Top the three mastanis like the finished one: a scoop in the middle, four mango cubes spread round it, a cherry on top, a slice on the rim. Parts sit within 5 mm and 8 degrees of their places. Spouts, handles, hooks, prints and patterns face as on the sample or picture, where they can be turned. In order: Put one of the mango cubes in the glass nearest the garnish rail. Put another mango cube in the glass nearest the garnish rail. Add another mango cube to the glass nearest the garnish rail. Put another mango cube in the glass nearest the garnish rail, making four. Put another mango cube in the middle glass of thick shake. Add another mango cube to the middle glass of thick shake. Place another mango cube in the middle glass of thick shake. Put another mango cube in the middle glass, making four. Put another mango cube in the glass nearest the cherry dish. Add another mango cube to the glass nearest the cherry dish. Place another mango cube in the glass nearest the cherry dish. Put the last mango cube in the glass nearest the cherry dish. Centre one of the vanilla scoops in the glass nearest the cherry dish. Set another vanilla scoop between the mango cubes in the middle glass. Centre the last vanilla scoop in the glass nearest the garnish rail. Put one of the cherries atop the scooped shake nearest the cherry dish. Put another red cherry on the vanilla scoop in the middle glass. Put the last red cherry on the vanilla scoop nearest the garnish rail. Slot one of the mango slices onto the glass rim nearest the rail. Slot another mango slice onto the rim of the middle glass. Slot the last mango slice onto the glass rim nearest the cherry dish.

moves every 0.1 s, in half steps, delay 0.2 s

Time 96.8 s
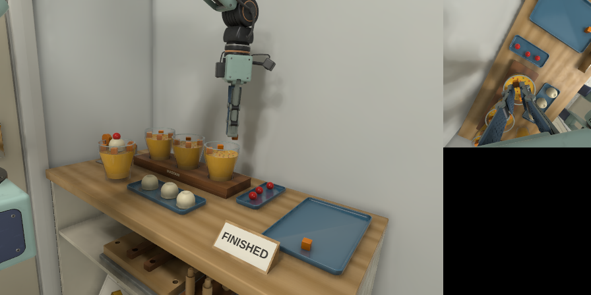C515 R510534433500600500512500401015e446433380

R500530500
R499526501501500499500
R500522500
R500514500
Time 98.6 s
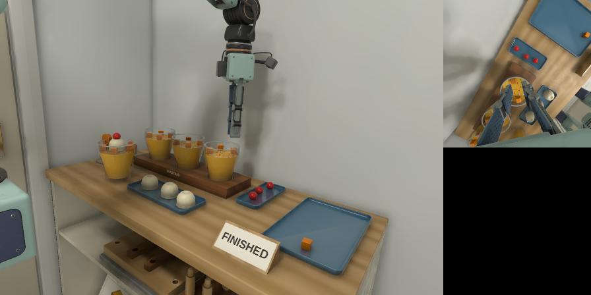C515 R512533429501600500518500402026e447431378

R544530411500468500500
R545530409500468500500
R545532412499466499500
R545534412499466499500
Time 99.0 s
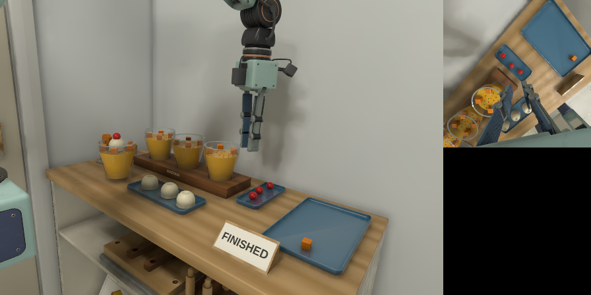C515 R521538411500600500539500408026e452429371

R544534411500466500500
R544534411500468500500
R544534414499468499500
R544534414499468499500
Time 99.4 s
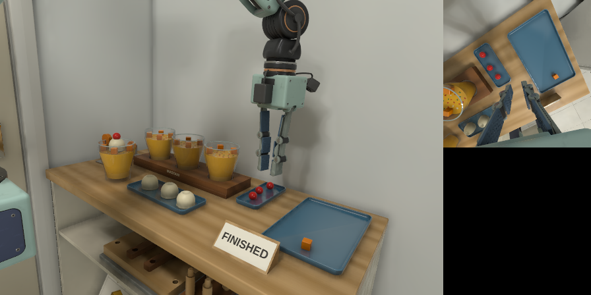C515 R530545391500600500561500421026e461429364

R542532418500468500500
R538528425500472500500
R527522445499478499500
R518514465499486499500
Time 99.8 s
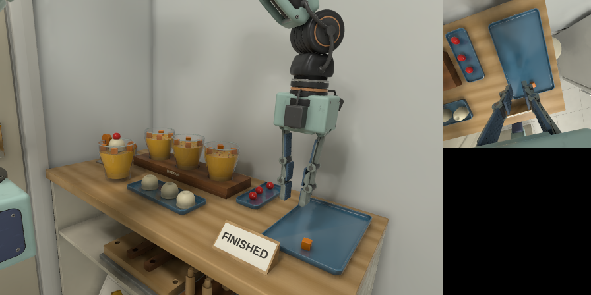C515 R540553372500600500578500438026e470432357

R508504486
hold
hold
hold
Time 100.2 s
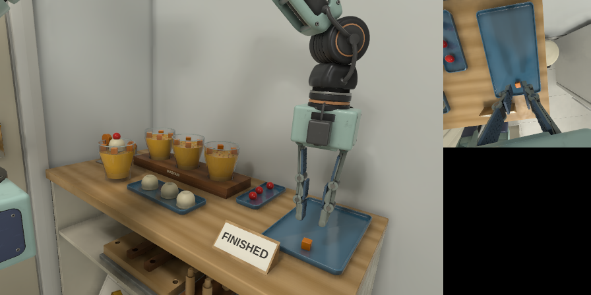C515 R544556364500600500585500447026e474434353

hold
R500514500500498500500
R500528500
R500538500500498500500
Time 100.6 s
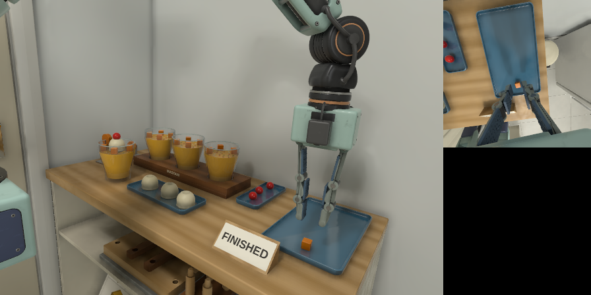C515 R544556364500600500585500447026e474434353

R500536500
R499530499501498499500
R499522499
R500512500500500500500
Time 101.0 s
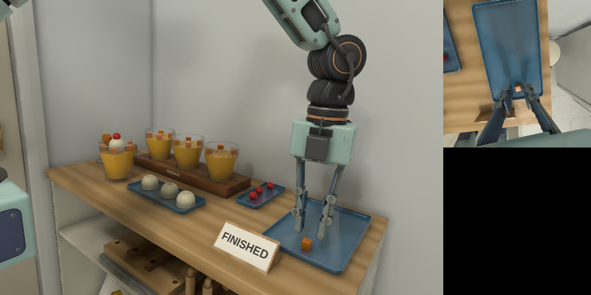C515 R544563364500600500586500449026e477437354

R499506501
hold
R500500500
R501500499500500500487
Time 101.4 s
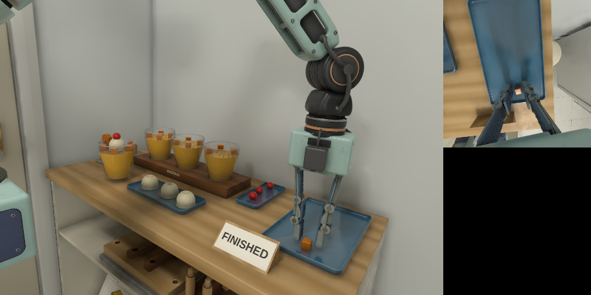C515 R544566364500600500586500449026e479438354

hold
R500500500
hold
hold
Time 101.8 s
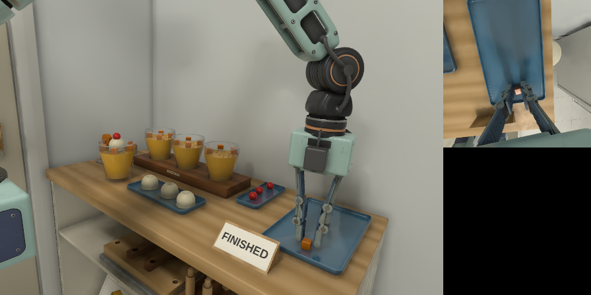C515 R544566364500600500586500449016e479438354

hold
R500484500
R499464501
R492442514500496500500
R480430531500490500500
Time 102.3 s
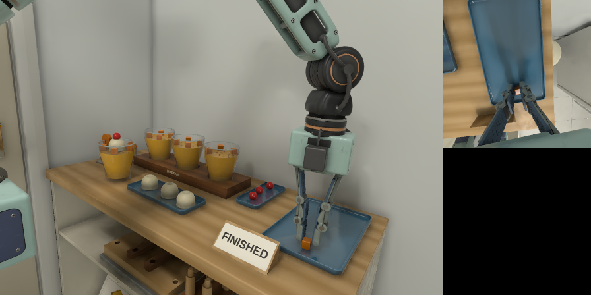C515 R544565364500600500586500449015e478438354

R465438555500482500500
R452452574500478500500e452474520
R446462585500474500500e453478524
R445466586499474501500
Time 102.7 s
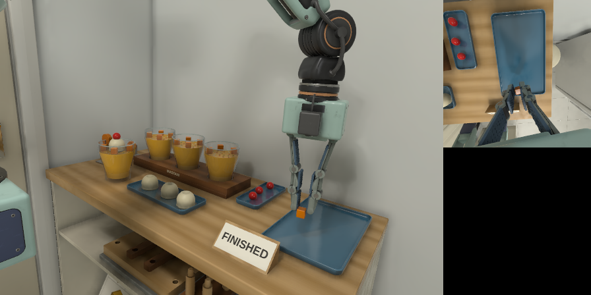C515 R540552370501600500590500455015e470431354

R446464585499474501500
R446464588501474501500
R446466585501474501500
R446466585500474500500
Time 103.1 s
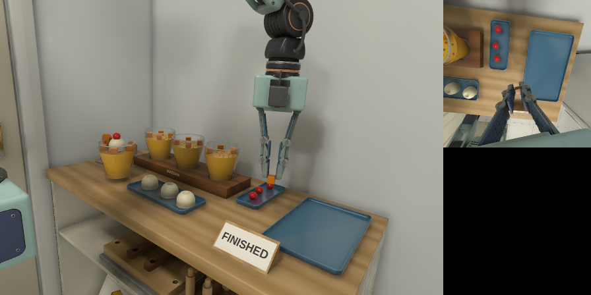C515 R528544389501600500597499474015e460426358

R446470585500476500500
R445476586501474501500
R446484582501476501500
R451490578500478500500
